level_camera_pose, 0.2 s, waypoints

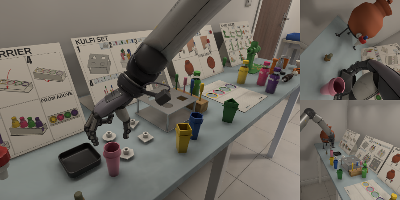R -82 282 357, 0 100 -1, -96 0 -29, 55, tips 13 6 105, 20 73 105, 5 73 105, -8 34 56. Base. Camera 399, 1 46 89, 100 -2 0
R479570339500600499404500471055t500500500i500500500m500500500r500500500 B500500500

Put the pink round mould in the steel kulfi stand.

R479571340499600500404499471055m500499500 B500500501
